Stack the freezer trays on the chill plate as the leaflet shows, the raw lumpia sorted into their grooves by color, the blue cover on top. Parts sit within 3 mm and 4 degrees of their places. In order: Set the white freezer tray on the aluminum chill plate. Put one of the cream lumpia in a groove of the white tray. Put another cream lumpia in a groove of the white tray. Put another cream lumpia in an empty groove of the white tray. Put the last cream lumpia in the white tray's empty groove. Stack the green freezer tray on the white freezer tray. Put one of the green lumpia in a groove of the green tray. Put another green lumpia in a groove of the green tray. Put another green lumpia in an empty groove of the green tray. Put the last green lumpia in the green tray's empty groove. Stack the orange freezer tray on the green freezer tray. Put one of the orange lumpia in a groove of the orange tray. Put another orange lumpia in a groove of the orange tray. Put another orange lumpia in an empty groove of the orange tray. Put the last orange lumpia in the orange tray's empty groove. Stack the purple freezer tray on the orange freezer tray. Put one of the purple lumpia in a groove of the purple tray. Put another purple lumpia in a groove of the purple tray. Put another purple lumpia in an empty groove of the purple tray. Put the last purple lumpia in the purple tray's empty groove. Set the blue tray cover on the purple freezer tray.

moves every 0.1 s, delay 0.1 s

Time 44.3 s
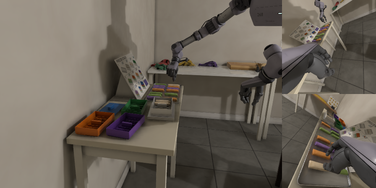C517 R566599674498600495451494413012t515527624i522565625m505543574r489540566l473538559e633501675 L626583493498600504548504412022t515472624i522435626m505435625r489460566l473462559e704547509

hold
R500500500
hold
R500503500t499498500i500503500
R499509501500501500500
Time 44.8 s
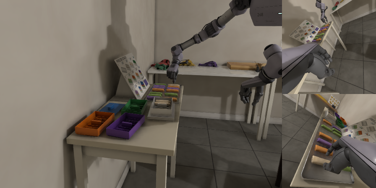C517 R567602675499600495451495413012t515527624i522565625m505543574r489540566l473538559e633505673 L626583493498600504548504412022t515472624i522435626m505435625r489460566l473462559e704547509

R499514501t500498500
R499515500
R499510499
R500505500
hold
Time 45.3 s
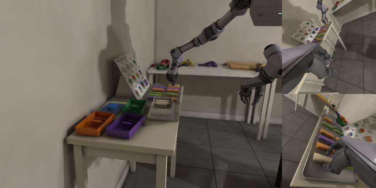C517 R566608675499600495450495414016t515525624i522568625m505543574r489540566l473538559e630511668 L626583493498600504548504412022t515472624i522435626m505435625r489460566l473462559e704547509

hold
hold
Rt500503500i500498500
Rt500504500i500496500
Rt500504500
Rt500504500i500496500
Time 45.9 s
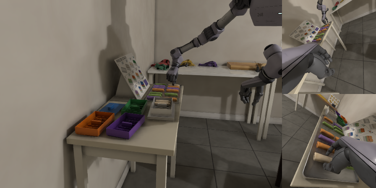C517 R567608675499600495450495413012t515528624i522566625m505543574r489540566l473538559e630511667 L626583493498600504548504412022t515472624i522435626m505435625r489460566l473462559e704547509

Ri500496500
Rt500503500i500496500
Rt500499500i500499500
Rt500504499i499496498m500500499r500500499l500500499
Rt501506499i500494498m500500497r500500497l500500497
Rt501507498i500493498
R498492498m500500497r500500497
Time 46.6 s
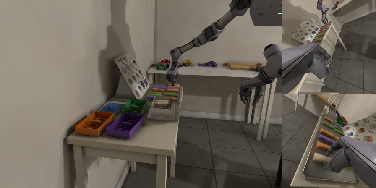C517 R567608675499600495450495413007t515530624i522562625m505543573r489540565l473538558e630511667 L626583493498600504548504412022t515472624i522435626m505435625r489460566l473462559e704547509

R497476493501500500500m500500497r500500497l500500498
R494471477m500500497l500500498
R489481454501499499500m500500497r500500497l500500498
R485491436501499499500m500500497r500501497l500501498
R483494432
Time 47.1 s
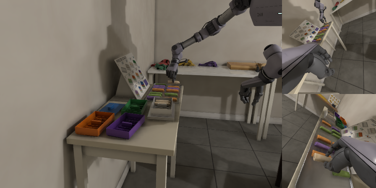C517 R564600666499600497450497413006t515531624i522561625m505543568r489540560l473538555e635502675 L626583494498600504548504412022t515472624i522435626m505435625r489460566l473462559e704547509

R483494433501500500500m500501498l500501498
R482494433502500500500m500501498r500501499
R482494433
R483494434502500501500
R483494433
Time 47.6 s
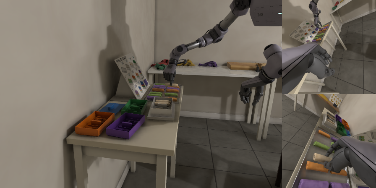C517 R555597631501600500451500413006t515532623i522561625m505544565r488542558l472539552e638517665 L626583493498600504548504412022t515472624i522435626m505435625r489460566l473462559e704547509

R483495433502499500500
R482495435502499500500
R482494433502499500500
R483494433503500500500
R483494432
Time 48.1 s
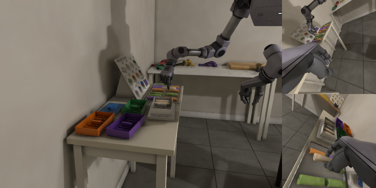C517 R545594597500600503452503412006t515532623i522561625m505544565r488542557l472539552e633538635 L626583493498600504548504412022t515472624i522435626m505435625r489460566l473462559e704547509

R483494433502499500500
R483494434502499500500
R483494435503499500500
R483494432
R484494434502500500500
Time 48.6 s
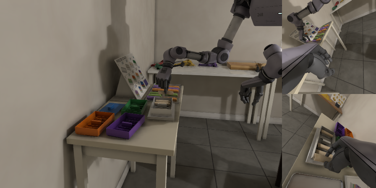C517 R536591563501600507453506412006t515532623i522561625m505544565r488542557l472539552e623542597 L626583493498600504548504412022t515472624i522435626m505435625r489460566l473462559e704547509

R483494433502500500500
R486501443502500500500
R490514462
R496520481501500500500
R499512494
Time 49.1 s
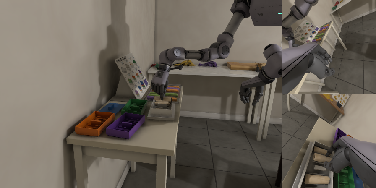C517 R528591533502599510453510412006t515532623i522561625m505544565r488542557l472539552e613532572 L626583493498600504548504412022t515472624i522435626m505435625r489460566l473462559e704547509

R499504500500500501500
hold
R500500501
R500504501
R499513500500499500500
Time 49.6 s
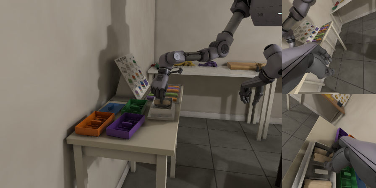C517 R528594531501599510453510412006t515532623i522561625m505544565r488542557l472539552e612531571 L626583493498600504548504412022t515472624i522435626m505435625r489460566l473462559e704547509

R499518500500498500500
R499517500
R500512501
R500506501
Rt500505499r500501500
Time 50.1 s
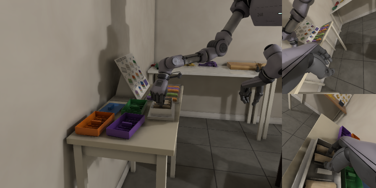C517 R527601531501599510455510411006t515532623i522561625m505544565r488542557l472539552e609529571 L626583493498600504548504412022t515472624i522435626m505435625r489460566l473462559e704547509

hold
hold
hold
hold
R500500499
hold
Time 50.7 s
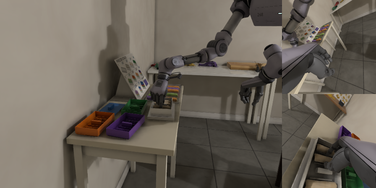C517 R527602532501599510455510411006t514532624i522561625m505544565r488543557l472539552e609529571 L626583493498600504548504412022t515472624i522435626m505435625r489460566l473462559e704547509

hold
hold
Rt501504499i500496499
Rt500501500i500499500
Rt500499500i500501500
hold
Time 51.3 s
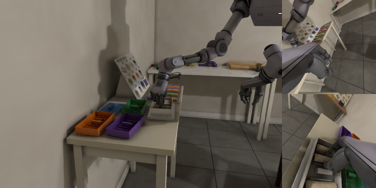C517 R527602531501599510455510411006t514531624i522561625m505544565r488543557l472539552e609529571 L626583493498600504548504412022t515472624i522435626m505435625r489460566l473462559e704547509

Rt500499500i500501500
Rt500499500i500502500
R500497500 L497500498
R500483502t500499500m500500502r500499502l500499501 L483499490500502500500
R503468508499501500500t500498500i500501500m500499505r500499505l500499504 L466499480499503500500
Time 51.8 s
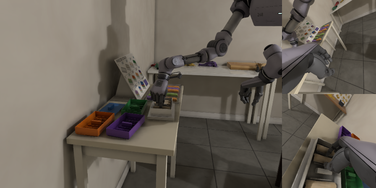C517 R527601531501599510455510411009t514530624i522564625m505544565r488543557l472539552e609529571 L625583493498600504548504412022t515472624i522435626m505435625r489460566l473462559e703547508

R509467527498502500500t501498500i500501500m500499507r500499505l500499505 L450498470499504500500
R518476549498503500500i500502500m500500506r500499505l500499505 L443498466499505499500
R523482562498503499500m500500504r500499504l500499504 L440497464498506499500
R524483563498503499500m500500503r500499503 L438497464498506500500
R519486552498502499500 L439498465498506501500
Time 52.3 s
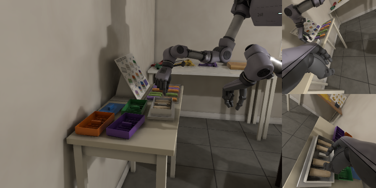C517 R535586551500600507451507413011t515528624i522566625m505544573r489541565l473537559e621540584 L598582477500600502540502408022t515472624i522435626m505435625r489460566l473462559e677546491

R516491540498502499500t500499501 L441498465498505500500
R508494522 L449497469498504500500
R503498508 L460497476498504501500
R501500500 L478499486
hold
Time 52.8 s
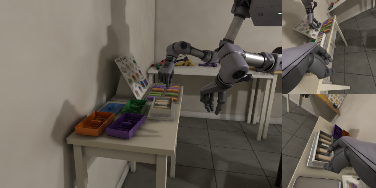C517 R540583565501600505449505414012t515527625i522566625m505543574r489540566l473537559e628544600 L572581461500600500532500405022t515472624i522435626m505435625r489460566l473462559e647532476

hold
L501501501
L500500500500500500500
hold
B502499496
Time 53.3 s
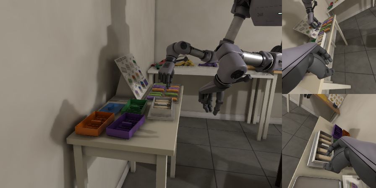C517 R540583565501600505449505414012t515527625i522566625m505543574r489540566l473537559e628544600 L571581461500600500532500405022t515472624i522435626m505435625r489460566l473462559e645530476

B509496487
L499500501 B517492472
B526488458
B533484445
B539481435
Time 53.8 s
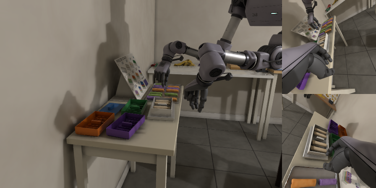C517 R534583579502600505441505419012t515527625i522566625m505543574r489540566l473537559e625544605 L555582472500600500523500403022t515472624i522435626m505435625r489460566l473462559e633530479

B543479429
B545478425
B546477423
B543478427
B540480433
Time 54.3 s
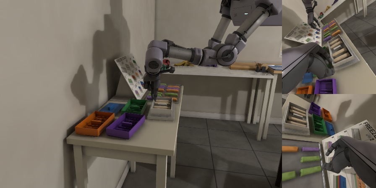C517 R520583621503600504422505437012t515527625i522566625m505543574r489540566l473537559e616544622 L513581513500600500497500400022t515472624i522435626m505435625r489460566l473462559e591530498

B535482441
B528486453
B520491466
B511496482
hold
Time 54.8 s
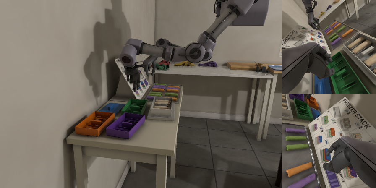C517 R518583651503600504412505452012t515527625i522566625m505543574r489540566l473537559e612544637 L492581546500600500479500402022t515472624i522435626m505435625r489460566l473462559e564530520

R501501499
hold
hold
hold
L500518499
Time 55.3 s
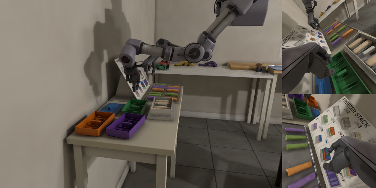C517 R518583651504600504412505452012t515527625i522566625m505543574r489540566l473537559e612544637 L492581546500600500479500402022t515472624i522435626m505435625r489460566l473462559e563530521

L500536497
L501543496
L500538497
L500522499500499501500
L500509500
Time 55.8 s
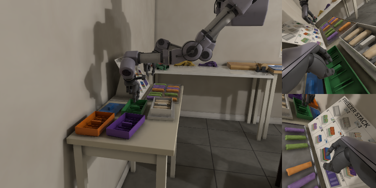C517 R518583651504600504412505452012t515527625i522566625m505543574r489540566l473537559e612544637 L492598545501600500479500402022t515472624i522435626m505435625r489460566l473462559e560528521

hold
hold
R500500500 L500508500
L500517500
L499519500
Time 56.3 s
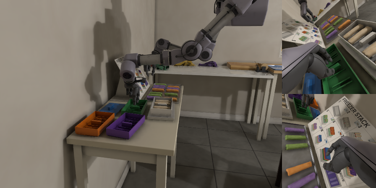C517 R518583651504600504412505452012t515527625i522566625m505543574r489540566l473537559e612544637 L492601545500600500480500402022t515472624i522435626m505435625r489460566l473462559e560527521

L499515500
L500509500
hold
hold
hold
hold
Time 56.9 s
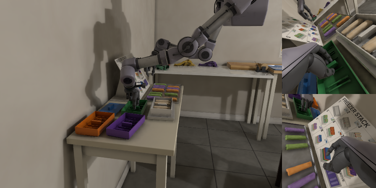C517 R518583651504600504412505452012t515527625i522566625m505543574r489540566l473537559e612544637 L492607545500600500480500402021t515472624i522435626m505435625r489460566l473462559e555523522

hold
hold
Li500500499
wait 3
Lt500498500i500500501m500501500
Lt500495500i500503501m500505500
Lt500495500
Lt500495500i499506500m500505500
Lt500495500i499506500m500505500
Lt500495500i499506500m500505500
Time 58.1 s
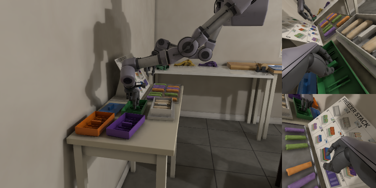C517 R518583651504600504412505452012t515527625i522566625m505543574r489540566l473537559e612544637 L492607545500600500480500402013t515467624i522438626m505440625r489460566l473462559e556523522

Lt500500499i499507500m500499500
Lt501494498i500504499m500502499
Lt501488496i500505497m500505497r500500497l500500498
Lt502481494i500507496m500508497
L500497500t502483494m500506497r500500497l500500497
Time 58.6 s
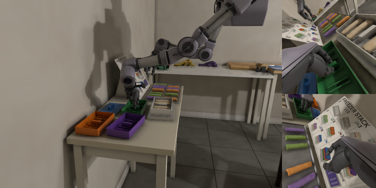C517 R518583651504600504412505452012t515527625i522566625m505543574r489540566l473537559e612544637 L492607545500600500480500402008t515466624i521443626m505442625r489460566l473462559e556523522

L500481500i499508497m500507497r500500497
L502465500i499509497r500500497l500500498
L515461498500499500500t502485495l500500498
L531466497500498499500r500500497l500500498
L547476495
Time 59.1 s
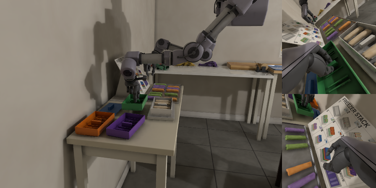C517 R518583651504600504412505452012t515527625i522566625m505543574r489540566l473537559e612544637 L494595544499600500480500402007t515464624i521442626m505442625r489460560l473462555e564531520

L559488493500499499500r500499497l500499498
L563497493500499499500
L556501494500499499500
L538500496501499499500r500499499l500499498
L518500498
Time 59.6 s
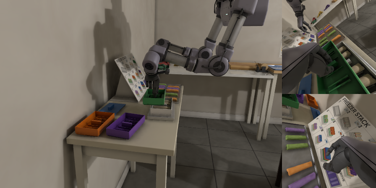C517 R519583651504600504412505452012t515527625i522566625m505543574r489540566l473537559e612544637 L522589541499600499483499401007t515464624i521442626m505442625r488459557l473461553e594545515

hold
Lr500498499l500499499
L500500500
L503501500500501500500
L509504499502502502500
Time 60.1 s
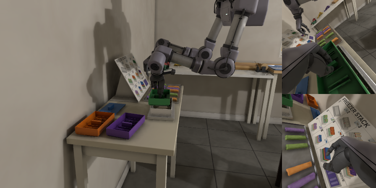C517 R518583651504600504412505452012t515527625i522566625m505543574r489540566l473537559e612544637 L526589540500600500483500401007t515464624i521442626m505442625r488457556l472460551e598547513

L511506499503502502500
L508507498
L502507499
L500507500
L500506500
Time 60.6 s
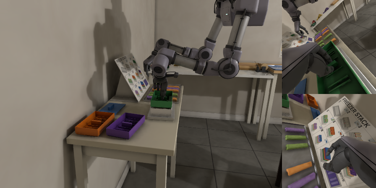C517 R518583651504600504412505452012t515527625i522566625m505543574r489540566l473537559e612544637 L530592540498600503481502402007t515464624i521442626m505442625r488457556l472460551e602547511

L500504501500500501500
L500503500
L500501500
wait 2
Lt498506500i500497500m500497500
Lt498505499
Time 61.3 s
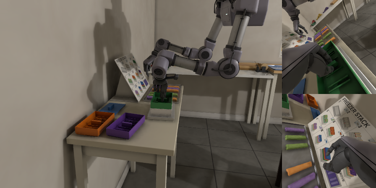C517 R518583651504600504412505452012t515527625i522566625m505543574r489540566l473537559e612544637 L530594540497600503481502402007t515464624i521442626m505442625r488457556l472460551e603547512

Li500497500m500497500
Lt499506499i500497500m500497499
Lt499503500i500497500m500496500
Lt499504501
Lt500500502
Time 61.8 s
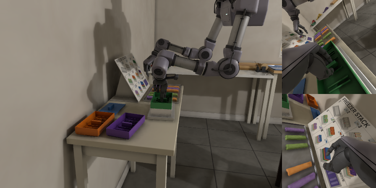C517 R518583651504600504412505452012t515527625i522566625m505543574r489540566l473537559e612544637 L530594540497600503481502402017t513470623i522438625m505438624r488457556l472460551e603547512

Lt500498502i500498501
L500501500
Lt500501501
Lt500502500
Lt500502499
R501501502t500498500i500502501 L500498500
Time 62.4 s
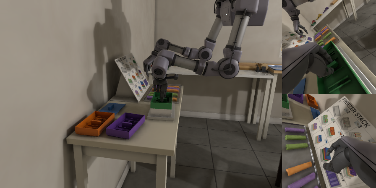C517 R518583651504600504412505452012t515527625i522566625m505543574r489540566l473537559e612544637 L530594540497600503481502402017t513469625i522437626m505436625r488457556l472460551e603547512

R508505514499502501500 L500482500t500501500i500499500
R516509530498504502500i500502500 L500464500t500501501m500499500r500501502l500501502
R524514544497506502500 L500456501t501502500i500498499m500497500r500502506l500501504
R528517551497507503500 L500460501t502501500i500498499r500503506l500501504
R531518555497507504500 L500475500i500499500m500499500r500502507l500501505
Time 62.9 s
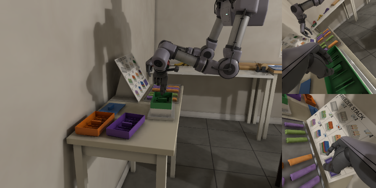C517 R524586662502600502410502456015t515525625i522568626m505543574r489540566l473537559e620544648 L530582540497600503481502402020t513471625i522436626m505435625r488458558l472461552e602547511

R530517554497507504500 L501491500m500501500r500501505l500501504
R525514545498506503500 Lm500502500l500501504
R519511534498505502500 Lr500500502
R510507518
hold
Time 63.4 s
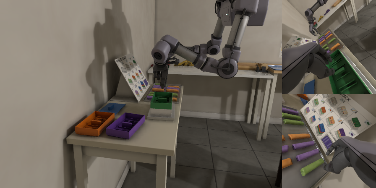C517 R538594686496600497406496467016t515525625i522568625m505543574r489540566l473537559e636536669 L530576540497600503481502402022t515471624i522435626m505435625r489460565l473462559e600547510

hold
R500500499
hold
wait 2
R501500499
hold
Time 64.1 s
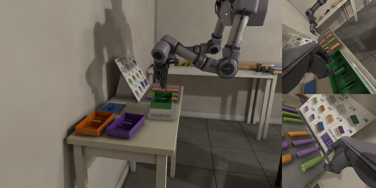C517 R539595687496600497406495467016t515525625i522568625m505543574r489540566l473537559e637535670 L530576540497600503481502402021t515471624i522435626m505435625r489460566l473462559e600547510

hold
hold
B499500501
B496500507
B491500517
B485499530
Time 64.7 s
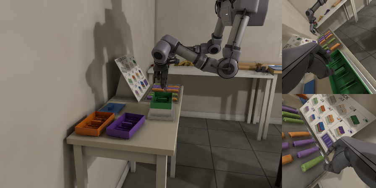C517 R539595686496600497406495467016t515525625i522568625m505543574r489540566l473537559e637535670 L530576539497600503482502402021t515471624i522435626m505435625r489460566l473462559e601547510

B478498543
B473498554
B468497564
B465496571
B462496575
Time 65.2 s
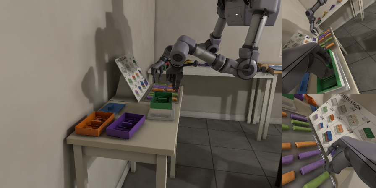C517 R532595668497600496412495452016t515525625i522568625m505543574r489540566l473537559e632535668 L548575522497600502498502400021t515471624i522435626m505435625r489460566l473462559e623547504

R500500501 B460496579
B459496582
B460496580
B462496576
B464496570
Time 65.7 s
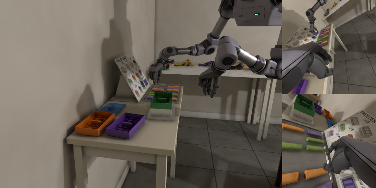C517 R529595635498600496429495429016t515525625i522568625m505543574r489540566l473537559e624535663 L585576499496600502526503404021t515471624i522435626m505435625r489460566l473462559e661547503

B468497563
B473497554
B479498543
B485499531
B491500519
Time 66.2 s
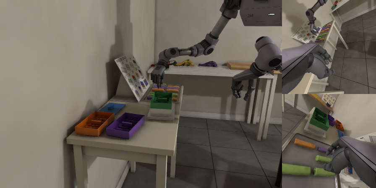C517 R532595611499600495446495416016t515525625i522568625m505543574r489540566l473537559e620535659 L616576490496600501546502411021t515471624i522435626m505435625r489460566l473462559e690547510

hold
hold
hold
hold
hold
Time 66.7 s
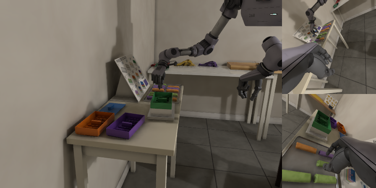C517 R533595607499600495449495414016t515525625i522568625m505543574r489540566l473537559e619535658 L621576489496600500549502413021t515471624i522435626m505435625r489460566l473462559e694547512

hold
R491508501
R482516502
R478518501
R481514501
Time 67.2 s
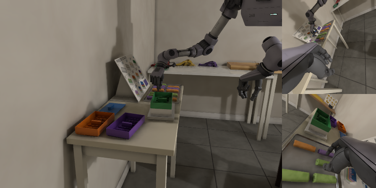C517 R529598608499600495449495414016t515525625i522568625m505543574r489540566l473537559e616535654 L621576489496600500549502413021t515471624i522435626m505435625r489460566l473462559e694547512

R489509501
R496503500
hold
hold
hold
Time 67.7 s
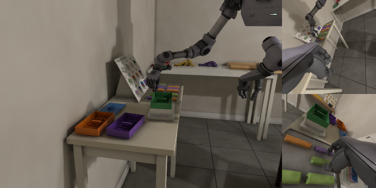C517 R524602608499600495449495414016t515525625i522568625m505543574r489540566l473537559e611535649 L621576489496600500549502413021t515471624i522435626m505435625r489460566l473462559e694547512

hold
hold
R499500501
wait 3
R500507500500499500500
R500513500
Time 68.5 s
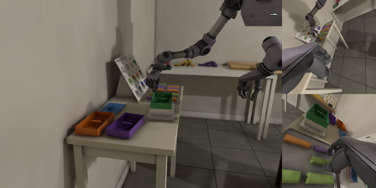C517 R524602608499600495449495414016t515525625i522568625m505543574r489540566l473537559e611535649 L621576489496600500549502413021t515471624i522435626m505435625r489460566l473462559e694547512

R500515499
R500512500
R500507500
hold
hold
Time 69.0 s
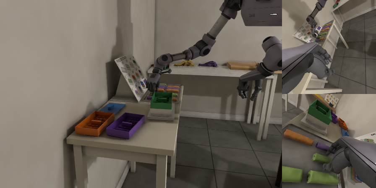C517 R524608608499600495450495414016t515525625i522568625m505543574r489540566l473537559e610536646 L621576489496600500549502413021t515471624i522435626m505435625r489460566l473462559e694547512

R500500500
Rt500503500i500499500
Rt500507500i500496500
hold
Rt500506500i500495500
Rt500505500i499495500
Rt500502499i500498499
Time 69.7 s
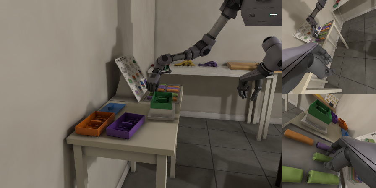C517 R524608608499600495450495414008t515531625i522565626m505543574r489540566l473537559e610536646 L621576489496600500549502413021t515471624i522435626m505435625r489460566l473462559e694547512

Rt501506498i500495498m500500498r500500499l500501499
Rt501508497i500494497m500500497r500500497l500500497
R500497500m500500497
R500484499501500500500m500500497r500500497l500500498
R500470496503499500500i499494499m500500497r500500497l500500498
